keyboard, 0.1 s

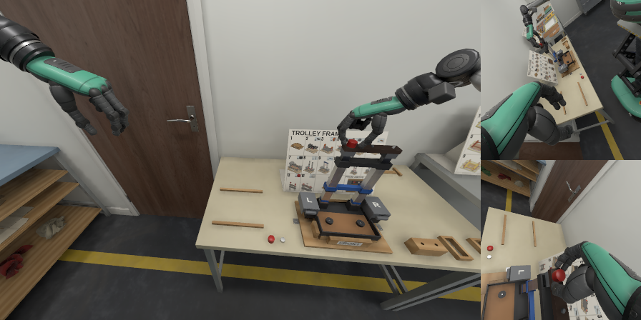R 332 252 403, 0 100 -1, -77 1 64, 28, tips 15 26 124, 24 69 125, 7 70 125, -10 40 65, -22 39 58. L -300 162 319, 0 100 0, -100 0 -8, 38, tips 15 -20 125, 24 -73 125, 7 -74 126, -10 -40 66, -21 -39 60. Base. Head 5 35. Camera 1373, 0 62 78, 100 1 0

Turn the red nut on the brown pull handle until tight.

R> q8 x9
